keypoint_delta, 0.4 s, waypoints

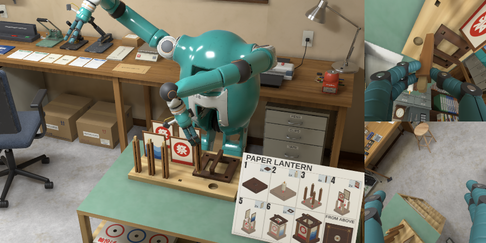R -500 696 1889, -51 75 -43, -34 28 90, 126, tips 0 -75 146, 12 74 147, -12 74 147. L 23 985 1521, 39 92 3, -11 2 99, 13, tips 0 15 144, 12 -15 146, -12 -17 146. Base. Camera 1221, -1 51 86, 100 3 0

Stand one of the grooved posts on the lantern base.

R500500500 L573492461482498526496499558t500477488i500519491m500522491
